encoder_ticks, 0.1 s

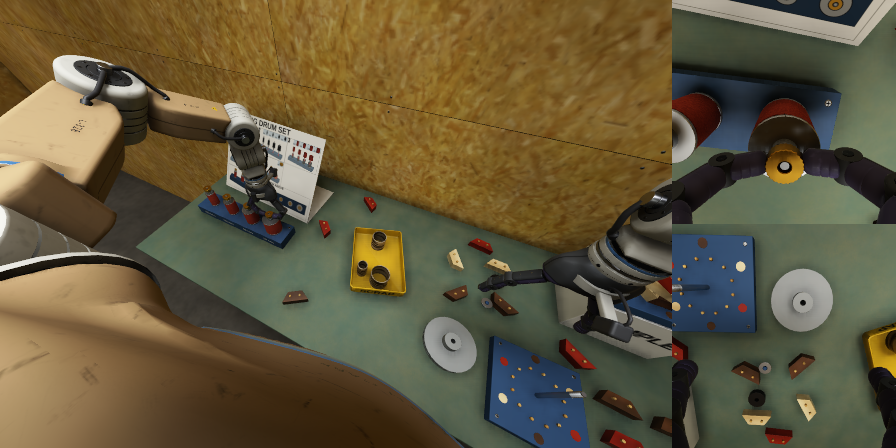R joints 108 28 -99 112 -84 14 84, 356 -200 262, 0 0 -100, 0 100 0, 126, tips 0 -74 146, 0 74 147. L joints 96 51 -126 83 -59 7 -137, 395 444 101, 0 0 -100, 18 -98 0, 21, tips 0 19 129, 0 -18 130. Torso joints 640. Base. Head 28 51. Camera 84 37 653, 55 29 -78, 47 -88 0
3273,2367,924,3321,1095,2208,2998,126,0,-74,146,0,74,147,3139,2627,610,2991,1379,2130,494,21,0,19,129,0,-18,130,640,0,0,2048,2366,2633

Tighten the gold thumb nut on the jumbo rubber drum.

3273,2367,925,3322,1095,2208,2999,126,0,-74,146,0,74,147,3157,2618,575,2997,1401,2142,288,23,0,21,129,0,-19,130,640,0,0,2048,2366,2633
